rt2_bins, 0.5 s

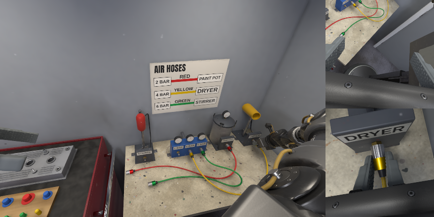R 280 -891 57, 49 -33 -81, -41 -90 12, 20. L 408 55 536, -18 -81 -56, -94 -3 34, 110. Base. Camera 123 -52 737, 68 -48 -56, -58 -82 0

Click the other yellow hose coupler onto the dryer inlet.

0 128 128 128 128 128 128 163 128 128 128 128 128 128 0 128 128 128
